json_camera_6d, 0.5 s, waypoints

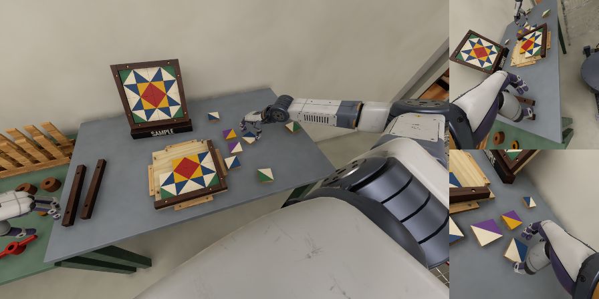R 117 -74 800, -1 62 79, -68 -58 45, 63, tips 15 8 124, 24 86 125, 7 86 125, -10 40 66, -22 39 60. L -466 187 450, 0 61 79, -65 60 -47, 38, tips 15 -20 125, 24 -74 125, 6 -73 125, -10 -40 66, -21 -39 59. Base. Head -35 52. Camera 1432, 0 -61 -79
{"right": {"position": [0.117, -0.074, 0.800], "rotation": [-0.737, 0.531, -0.419, -0.676, -0.583, 0.451], "gripper": 0.063, "thumb": [0.015, 0.008, 0.124], "index": [0.024, 0.086, 0.125], "middle": [0.007, 0.086, 0.125], "ring": [-0.010, 0.040, 0.066], "little": [-0.022, 0.039, 0.060]}, "left": {"position": [-0.466, 0.187, 0.450], "rotation": [0.759, 0.516, -0.396, -0.651, 0.598, -0.468], "gripper": 0.038, "thumb": [0.015, -0.020, 0.125], "index": [0.024, -0.074, 0.125], "middle": [0.006, -0.073, 0.125], "ring": [-0.010, -0.040, 0.066], "little": [-0.021, -0.039, 0.059]}, "base": [0.000, 0.000, 0.000], "head": [-0.603, 0.915]}

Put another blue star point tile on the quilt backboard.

{"right": {"position": [0.117, -0.064, 0.812], "rotation": [-0.739, 0.532, -0.413, -0.674, -0.585, 0.451], "gripper": 0.063, "thumb": [0.015, 0.008, 0.124], "index": [0.024, 0.086, 0.125], "middle": [0.007, 0.086, 0.126], "ring": [-0.010, 0.040, 0.066], "little": [-0.022, 0.039, 0.059]}, "left": {"position": [-0.466, 0.187, 0.450], "rotation": [0.759, 0.516, -0.396, -0.651, 0.598, -0.468], "gripper": 0.038, "thumb": [0.015, -0.020, 0.125], "index": [0.024, -0.074, 0.125], "middle": [0.006, -0.073, 0.125], "ring": [-0.010, -0.040, 0.066], "little": [-0.021, -0.039, 0.060]}, "base": [0.000, 0.000, 0.000], "head": [-0.601, 0.916]}
